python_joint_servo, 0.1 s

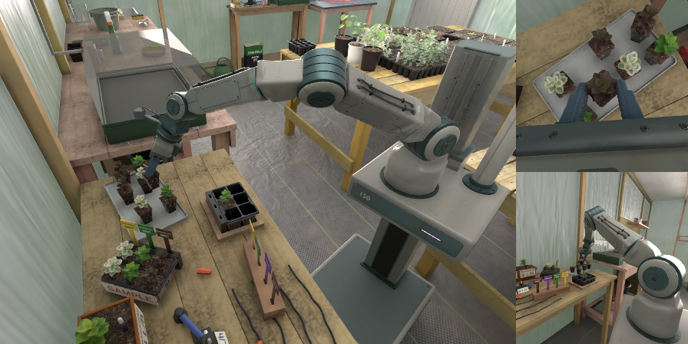R joints 23 57 -39 68 57 38 141, 621 -516 142, 42 -33 -84, -61 -79 0, 36. Torso joints 533. Camera 861 200 682, -53 -57 -63, -74 67 1
arm.servo_j([0.409, 0.999, -0.683, 1.191, 0.997, 0.667, 2.455])
arm.gripper.move(0.036)
torso.move(0.533)

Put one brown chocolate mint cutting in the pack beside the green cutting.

arm.servo_j([0.465, 0.926, -0.614, 1.208, 0.993, 0.734, 2.272])
arm.gripper.move(0.034)
